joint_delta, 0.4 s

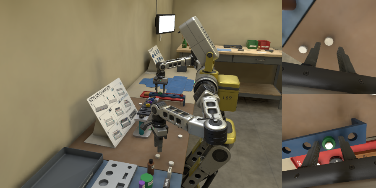R joints 104 75 -107 114 92 -85 -52, 382 -342 88, 0 0 -100, 100 1 0, 45. L joints 117 104 -123 138 -99 91 66, 249 363 61, 0 0 -100, 51 -86 0, 40. Torso joints 402. Base. Camera 63 1332 707, 26 -90 -35, -96 -27 0

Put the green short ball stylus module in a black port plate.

R501500502500502497504474 B500500500
